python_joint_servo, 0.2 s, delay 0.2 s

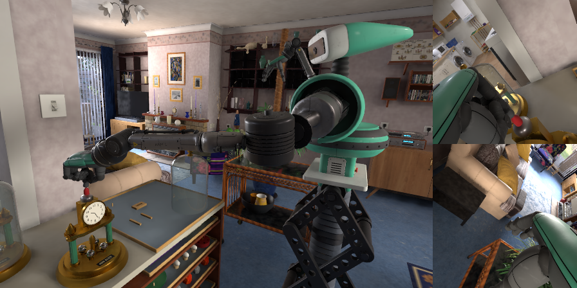R joints 90 73 -30 97 -99 115 -164, 380 -426 1402, -1 -1 -100, 100 -1 -1, 96, tips 15 -12 123, 21 106 124, 4 106 125, -13 107 122, -28 104 102. L joints 36 79 -39 71 92 -27 -5, 558 605 1062, 36 -2 -93, -92 -20 -35, 0, tips 21 -44 81, 18 -46 124, 6 -44 75, -10 -40 66, -22 -38 60. Torso joints 367. Base. Camera -65 957 1332, 49 -84 -22, -86 -51 4
right.servo_j([1.577, 1.270, -0.517, 1.691, -1.734, 2.005, -2.856])
right.gripper.move(0.096)
right.move_thumb(0.015, -0.012, 0.123)
right.move_index(0.021, 0.106, 0.124)
right.move_middle(0.004, 0.106, 0.125)
right.move_ring(-0.013, 0.107, 0.122)
right.move_little(-0.028, 0.104, 0.102)
left.servo_j([0.635, 1.380, -0.672, 1.235, 1.607, -0.473, -0.089])
left.gripper.move(0.000)
left.move_thumb(0.021, -0.044, 0.081)
left.move_index(0.018, -0.046, 0.124)
left.move_middle(0.006, -0.044, 0.075)
left.move_ring(-0.010, -0.040, 0.066)
left.move_little(-0.022, -0.038, 0.060)
torso.move(0.367)
base.move(0.000, 0.000, 0.000)

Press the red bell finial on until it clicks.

right.servo_j([1.580, 1.263, -0.520, 1.689, -1.738, 2.008, -2.854])
left.servo_j([0.627, 1.366, -0.673, 1.219, 1.615, -0.465, -0.107])
left.move_thumb(0.022, -0.044, 0.081)
left.move_index(0.017, -0.049, 0.125)
left.move_middle(0.006, -0.043, 0.074)
left.move_ring(-0.010, -0.040, 0.067)
